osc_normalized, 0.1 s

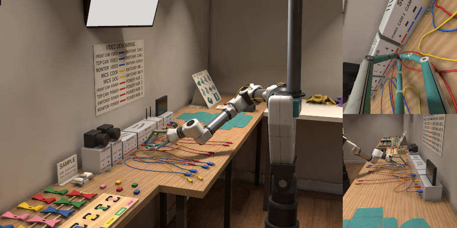R 759 -307 39, 91 0 -42, -42 0 -91, 6, tips 0 -15 201, 6 2 200, -6 2 199. Base. Camera -145 1704 717, 35 -91 -22, -93 -36 0

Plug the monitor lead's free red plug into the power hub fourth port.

[0.026, 0.012, 0.004, -0.002, -0.030, -0.027, 1.00, 0.000, 0.000, 0.000, 0.000, 0.000, 0.000, 0.000, 0.000, 0.000, 0.000, 0.000, 0.000]
